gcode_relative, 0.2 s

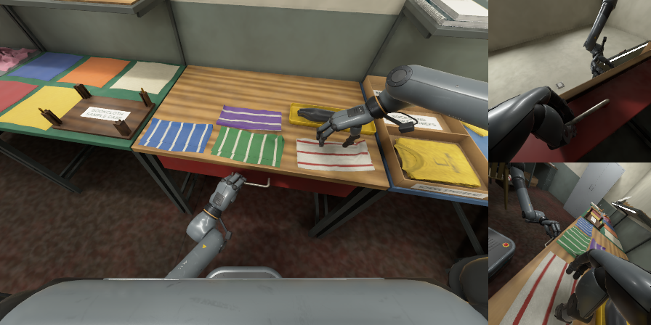R 528 -296 842, 0 1 -100, 17 99 1, 60, tips 17 9 123, 27 85 125, 6 85 125, -13 40 67. L 465 7 698, 77 -53 -36, -30 21 -93, 0, tips 17 -37 122, 24 -53 122, 6 -48 118, -14 -43 56. Base. Head 0 55. Camera 125 0 1305, 57 0 -82, 0 -100 0

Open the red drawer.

T1 G91 G1 X0.0 Y0.0 Z0.0 A0.0 B0.0 C0.0 S60.0
T2 G91 G1 X-8.7 Y1.4 Z-1.8
